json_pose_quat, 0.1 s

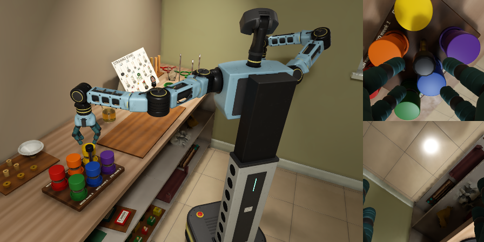R 392 -264 285, 0 0 -100, 0 100 0, 112, tips 19 -66 131, 19 66 131, -19 66 131, -19 -66 131. L 51 750 208, 0 0 -100, -16 -99 0, 39, tips 19 28 131, 19 -27 131, -19 -28 131, -19 28 131. Base. Camera -1017 709 927, 81 -29 -51, -30 -95 6
{"right": {"position": [0.392, -0.264, 0.285], "rotation": [0.000, 0.000, 1.000, 0.000], "gripper": 0.112, "thumb": [0.019, -0.066, 0.131], "index": [0.019, 0.066, 0.131], "middle": [-0.019, 0.066, 0.131], "ring": [-0.019, -0.066, 0.131]}, "left": {"position": [0.051, 0.750, 0.208], "rotation": [0.000, -0.997, 0.078, 0.000], "gripper": 0.039, "thumb": [0.019, 0.028, 0.131], "index": [0.019, -0.027, 0.131], "middle": [-0.019, -0.028, 0.131], "ring": [-0.019, 0.028, 0.131]}, "base": [0.000, 0.000, 0.000]}

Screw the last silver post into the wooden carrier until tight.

{"right": {"position": [0.390, -0.266, 0.285], "rotation": [0.001, 0.000, 1.000, 0.001]}, "left": {"position": [0.050, 0.749, 0.209], "rotation": [0.000, -0.997, 0.078, -0.001], "thumb": [0.018, 0.028, 0.132], "index": [0.019, -0.028, 0.131]}, "base": [0.025, 0.017, 0.000]}
